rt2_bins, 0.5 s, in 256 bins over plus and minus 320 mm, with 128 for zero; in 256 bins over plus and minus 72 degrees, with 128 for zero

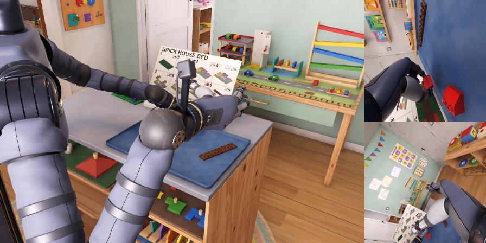R 443 -242 1174, 40 92 3, 90 -39 -19, 96, tips 15 -12 123, 21 106 124, 4 106 125, -13 107 122, -28 104 102. L 638 219 818, 70 31 -64, -40 92 0, 14, tips 15 -26 124, 15 -66 125, 7 -43 68, -10 -40 61, -21 -40 55. Base. Camera 123 -782 1421, 36 80 -47, 92 -40 2

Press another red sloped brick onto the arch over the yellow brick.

0 128 128 128 128 128 128 0 128 128 128 128 128 128 128 128 128 128 128 128 128 128 128 128 128 132 128 128 128 255 128 128 128 128 128 128 128 128 127 128 128 127 127 128 127 128 128 128
